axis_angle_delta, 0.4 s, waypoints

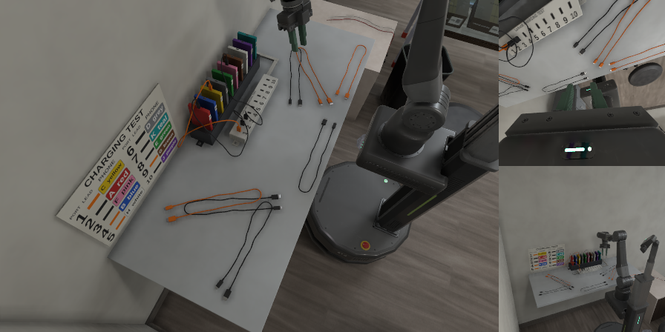R 502 -27 262, -35 13 -93, -32 -95 -1, 32. Base. Camera 289 785 991, 20 -41 -89, -90 -44 0

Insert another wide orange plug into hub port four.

position: -6.4 -4.8 -9.9; rotation: 0.35 0.81 -0.47 29.3
base: 0.0 0.0 0.0
